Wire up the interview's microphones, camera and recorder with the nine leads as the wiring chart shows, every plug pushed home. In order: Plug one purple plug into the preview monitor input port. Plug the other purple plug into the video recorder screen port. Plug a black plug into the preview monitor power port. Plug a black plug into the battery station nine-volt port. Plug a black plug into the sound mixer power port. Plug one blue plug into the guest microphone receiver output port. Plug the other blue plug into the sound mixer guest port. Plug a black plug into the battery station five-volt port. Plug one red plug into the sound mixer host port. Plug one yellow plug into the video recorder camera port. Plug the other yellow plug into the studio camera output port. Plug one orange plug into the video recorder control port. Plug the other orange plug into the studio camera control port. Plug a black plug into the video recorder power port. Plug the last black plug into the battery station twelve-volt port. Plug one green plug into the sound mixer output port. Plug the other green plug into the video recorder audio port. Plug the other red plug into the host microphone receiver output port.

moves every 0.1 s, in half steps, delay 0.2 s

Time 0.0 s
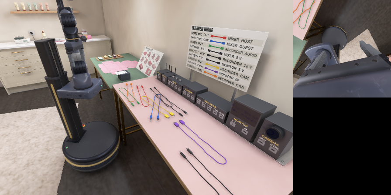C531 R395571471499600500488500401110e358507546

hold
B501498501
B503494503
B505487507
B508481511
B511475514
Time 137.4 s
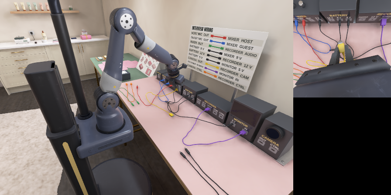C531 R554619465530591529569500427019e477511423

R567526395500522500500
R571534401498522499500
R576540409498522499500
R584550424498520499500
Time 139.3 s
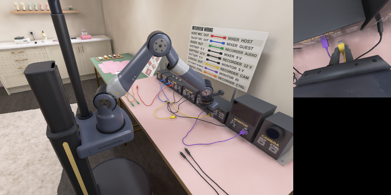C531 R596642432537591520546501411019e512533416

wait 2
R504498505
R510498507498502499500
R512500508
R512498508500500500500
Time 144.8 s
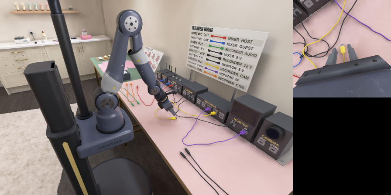C531 R541641436555583512521500402035e482513421

hold
R500500500
hold
R501500498
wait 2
R498514504500512500500
R495526504500524500500
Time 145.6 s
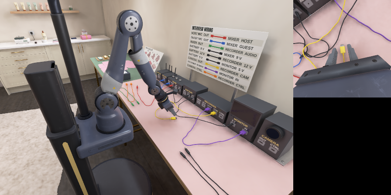C531 R541641436555583512521500402035e482513421

R494536504500526500500
R495540502500520500500
R497540501500512500500
R498530499500506500500
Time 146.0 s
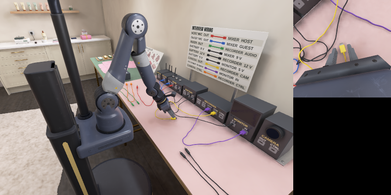C531 R540648437556583503504500400035e489518428

R499516497
R498510499
hold
hold
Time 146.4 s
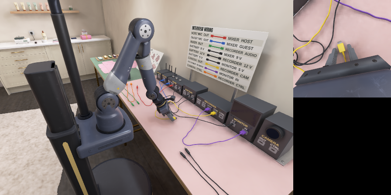C531 R540653437556583501502500400035e494521431

R499500497500500500465
hold
hold
hold
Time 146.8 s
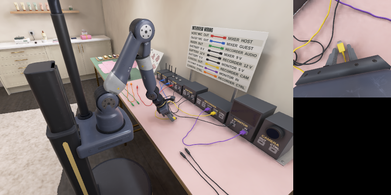C531 R540653437556583501502500400024e494522431

hold
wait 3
R503480499
R505458496
R514434485504502493500
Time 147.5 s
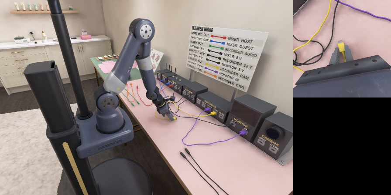C531 R540653437556583501502500400019e493520430

R526420471506506488500
R545420451507506490500
R561430433508506493500
R572452420507504499500
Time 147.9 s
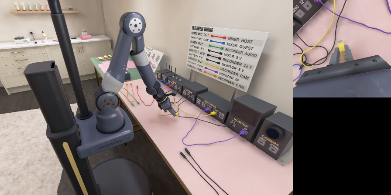C531 R545638433560580502499503400019e479512420

R576468413504502505500
R577484411502498505500
R576494413502496505500
R575500415501492507500
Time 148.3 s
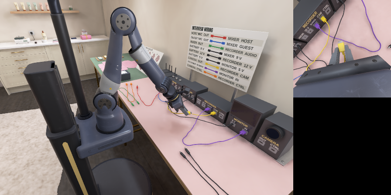C531 R560628416560580505497508400019e480512410

R575500415501490507500
R578502414500486504500
R579502417498482504500
R579506419498480504500
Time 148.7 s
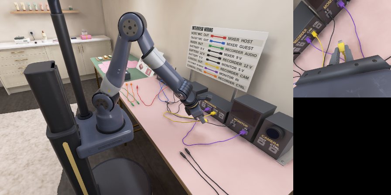C531 R577628397555583510504509400019e492518401

R582508423497478501500
R586512427496474500500
R593516433496472500500
R595526445495470497500
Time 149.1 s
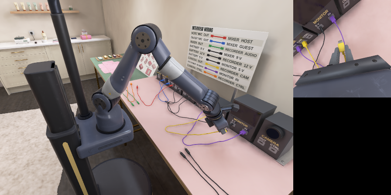C531 R595630379551585517520508402019e505530390

R598532462491470495500
R594536483492476494500
R584534503496484491500
R561528513
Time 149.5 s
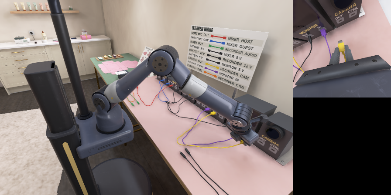C531 R616636368546585524541503409019e521550382

R539520516
R520508513499500497500
hold
hold
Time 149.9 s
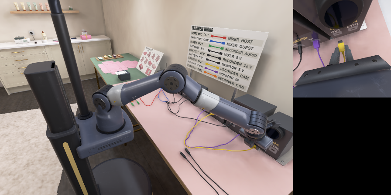C531 R628643370547584525546501411019e527561382

hold
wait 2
R497496501
hold
hold
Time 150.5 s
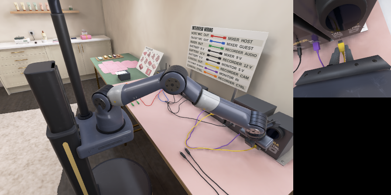C531 R628643371548584525546500411019e527561383

hold
R504498506
R508496511
R511498510
R512498508
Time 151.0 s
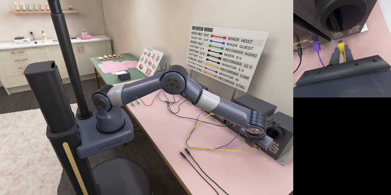C531 R629642372548584525546500411019e527561383

R513498509
R513496509
R513498509
R515498510
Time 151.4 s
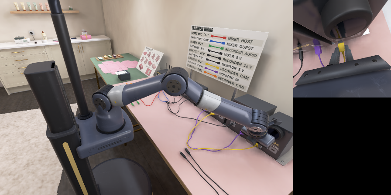C531 R632642373548584525546500411019e529564384

R515498510
R513500509
hold
hold
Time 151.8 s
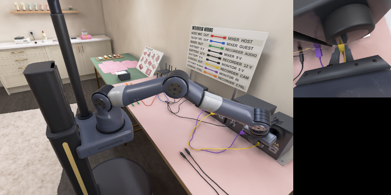C531 R634642374547585525546500411019e530567384

R501498503
R494498499
R492498498
hold
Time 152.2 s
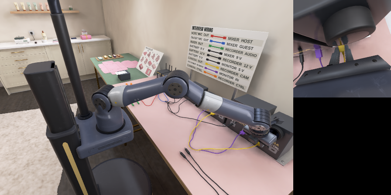C531 R634642374548584525546500411019e530566384

hold
R497496501500500500500
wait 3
R497498501
hold
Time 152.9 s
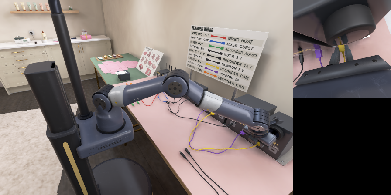C531 R634642374549584525545500411019e529565384

hold
hold
R497498501500500500514
R497498501500500500513
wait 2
R498496499
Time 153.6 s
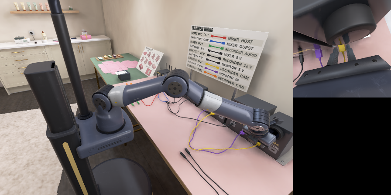C531 R634642374548584525545500411032e529565384

R493488496
R483476494
R469458495500498500500
R451444500
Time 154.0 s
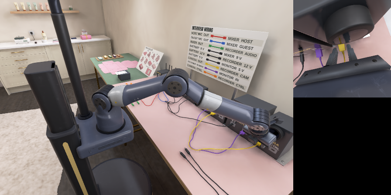C531 R632640373549584525545500411032e528563384

R430446518499498502500
R410464548499496502500
R404480574499492502500
R406490591499488502500
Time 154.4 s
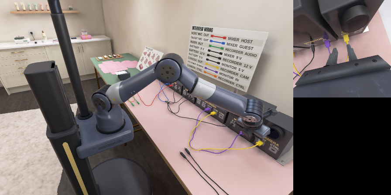C531 R618630378548584525547500412032e518544387

R412498597499484502500
R414500602499480502500
R416500603498478504500
R416502603498478504500
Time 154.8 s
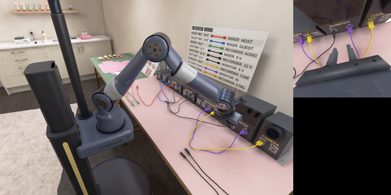C531 R599629399544585530557499418032e507529397

R419502602501478503500
R418500604501478503500
R418500604498478504500
R417500601498478504500
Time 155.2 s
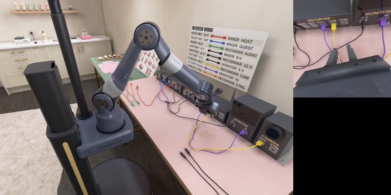C531 R581630421537586536569500428032e499522406

R416500603499478502500
R417500601499480502500
R417500601499480502500
R420500600499478502500
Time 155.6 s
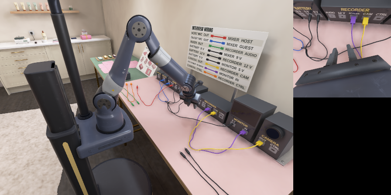C531 R563630444530587539580500440032e490516415

R417500601499478502500
R417500601499480502500
R417500601499480502500
R417500601499478502500
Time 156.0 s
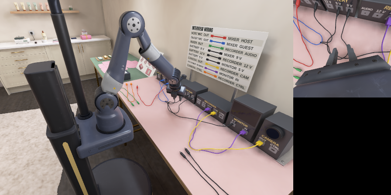C531 R546631466523588542588499453032e482514423

R417502601499478502500
R419500602499478502500
R419500602499478502500
R420500600499480502500
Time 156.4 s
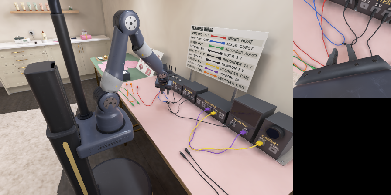C531 R528631488516589544594499467032e476513431

R418500599499480502500
R418500599499478502500
R420500600499478502500
R419500602500480500500
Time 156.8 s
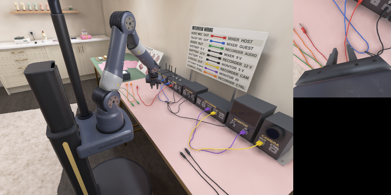C531 R510631510508589544598500482032e472515441

R418500599500480500500
R418500599499478502500
R420500599499478502500
R420500600499478502500
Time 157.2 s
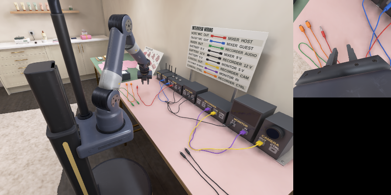C531 R492632531501590543600499498032e467519453

R419504598499482502500
R418512599500484500500
R424524591500488500500
R430532583500492500500
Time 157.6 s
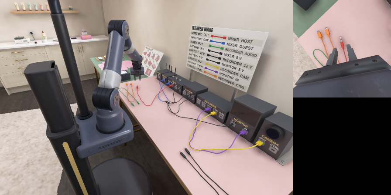C531 R475633553495591542599500512032e462526466

R447532565502496501500
R464526544502498501500
R481514524
R491506509
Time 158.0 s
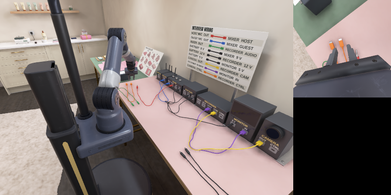C531 R463640568493591541599500516032e457536477

hold
hold
hold
hold
hold
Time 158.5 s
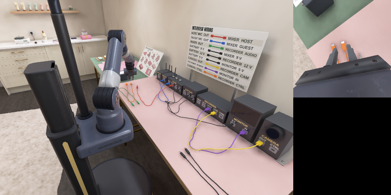C531 R462641569493591542599500516032e457537478

R503498495
hold
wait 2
R502518501
R503538504
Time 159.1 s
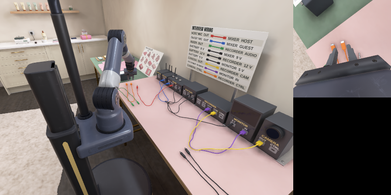C531 R462641569493591542599500516032e457537478

R503546504
R500542500
R499532497
R499520497
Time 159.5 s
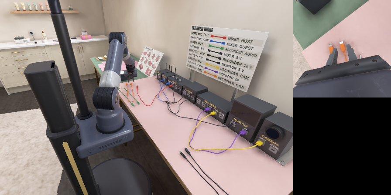C531 R462649570493591542599500516032e457542482

R501510498
R501506498
hold
hold
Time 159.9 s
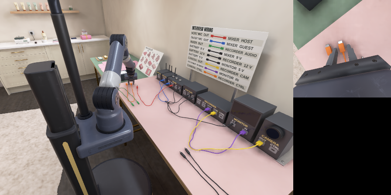C531 R462653570493591542599500516032e458543484

R499500497500502500468
R499498497
hold
hold
hold
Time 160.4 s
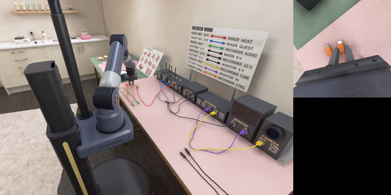C531 R462653570494591542599500515017e457543483

R506476496
R515452492
R534430482498506499500
R556418470496516500500
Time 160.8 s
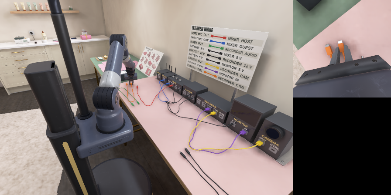C531 R463650570494591542599500515016e458541481

R573416459493534501500
R577424450491552500500
R578432443491560500500
R582438436490564502500
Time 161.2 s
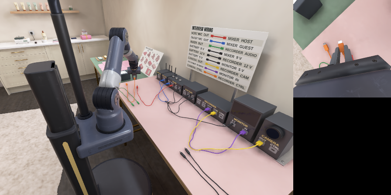C531 R476634562501592539600501497016e461530471

R580448431489564503500
R579450428489564503500
R577454425491564504500
R576458422494564504500
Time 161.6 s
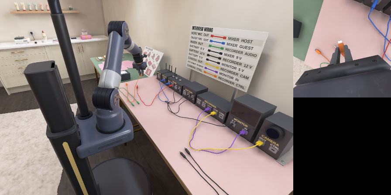C531 R493621549515595528588501452016e463523461

R574462417495564504500
R571466413495566504500
R566476406496564503500
R560486400497564501500
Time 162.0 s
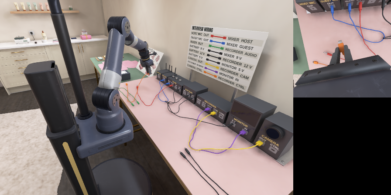C531 R509612532522596516555501417016e466518452

R554494395500566500500
R546504393499564497500
R537512389499564497500
R530520389498564495500
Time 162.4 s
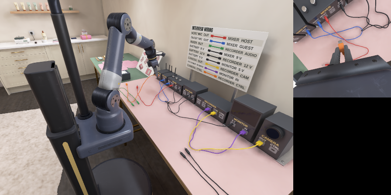C531 R521610510526597503510500400016e468514443

R526526388496564494500
R522532390496562494500
R517536392496562491500
R513544392495564493500
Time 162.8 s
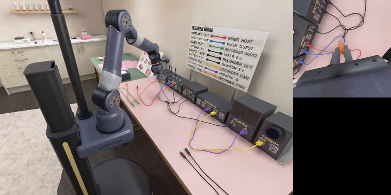C531 R527615486528595489463500407016e469512437

R509550399495562493500
R506558400492562494500
R499568401492560494500
R495578408491554495500
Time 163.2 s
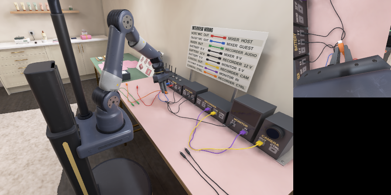C531 R530625464524593473424500435016e474514436

R494584420493538496500
R495580439496518498500
R495566461498506499500
R497552480
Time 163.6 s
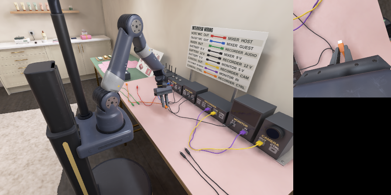C531 R529642445515591461407500464016e485519440

R498532495
R498516499
R500508500
R500504500
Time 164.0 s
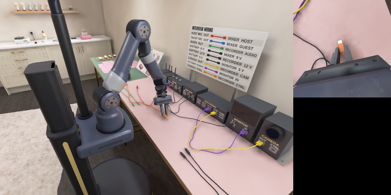C531 R529652442515591460406500465016e491523443

hold
hold
hold
hold
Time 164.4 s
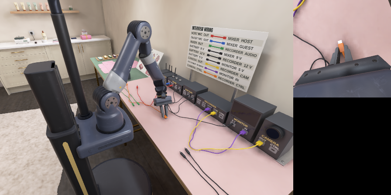C531 R529653442515591460406500465016e491524443

R498500499
hold
hold
hold
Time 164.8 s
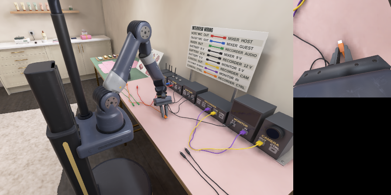C531 R528653442515591460406500465016e491524443

hold
hold
hold
hold
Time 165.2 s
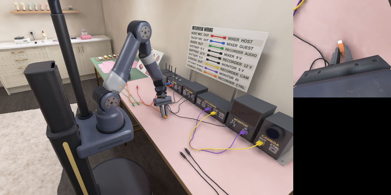C531 R528653442515591460406500465016e491524443

hold
hold
hold
hold
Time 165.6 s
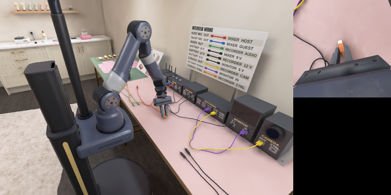C531 R528653442515591460406500465016e491524443

R499500497500500500515
R499500497500500500513
hold
hold
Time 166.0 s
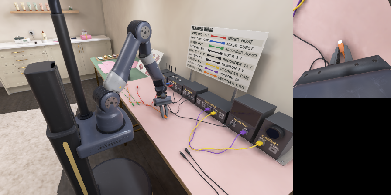C531 R528653442515591460406500465025e491524443

R498496499
R493486496
R485472495
R476454494
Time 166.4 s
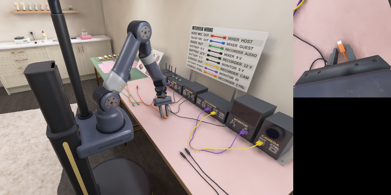C531 R528653442515591460406500465029e490523443

R466440501
R450428519
R439426541
R431442561500498500500
